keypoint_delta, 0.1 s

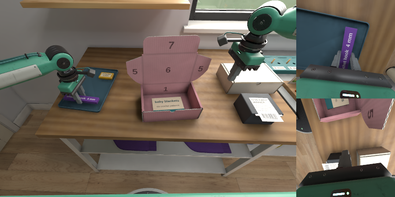R 320 351 415, 0 100 0, -6 0 100, 0. L -307 483 424, 0 100 -1, -16 -1 -99, 29. Base. Head -1 49. Camera 514, 0 75 66, 100 0 0

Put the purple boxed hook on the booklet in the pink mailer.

R500500500 L500471501501500504499500495
